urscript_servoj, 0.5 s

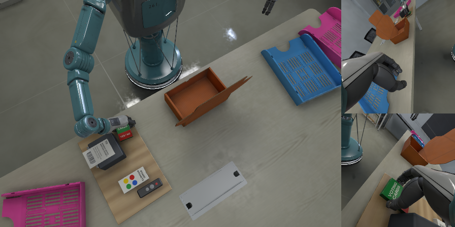R joints 67 51 -35 48 95 -94 -93, 550 -454 776, 0 0 -100, 18 98 0, 55, tips 15 8 125, 21 78 126, 4 78 126. L joints 60 93 -44 102 121 -67 -51, 451 431 908, 0 0 -100, -57 82 0, 26, tips 15 -26 124, 21 -67 125, 4 -67 125. Torso joints 182. Base. Camera 902 -425 1744, -28 18 -94, 55 84 0
servoj([1.1738, 0.8949, -0.6113, 0.8360, 1.6536, -1.6461, -1.6157]) # right
rq_move(109) # right
set_thumb([0.015, 0.008, 0.125]) # right
set_index([0.021, 0.078, 0.126]) # right
set_middle([0.004, 0.078, 0.126]) # right
servoj([1.0504, 1.6274, -0.7607, 1.7733, 2.1068, -1.1644, -0.8901]) # left
rq_move(186) # left
set_thumb([0.015, -0.026, 0.124]) # left
set_index([0.021, -0.067, 0.125]) # left
set_middle([0.004, -0.067, 0.125]) # left
set_torso([0.182])
set_base([0.000, 0.000, 0.0000])

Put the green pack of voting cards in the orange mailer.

servoj([1.2637, 0.9397, -0.5760, 0.9955, 1.6668, -1.7575, -1.4282]) # right
rq_move(149) # right
set_thumb([0.016, 0.025, 0.124]) # right
set_index([0.020, 0.067, 0.124]) # right
set_middle([0.004, 0.070, 0.124]) # right
set_index([0.021, -0.068, 0.125]) # left
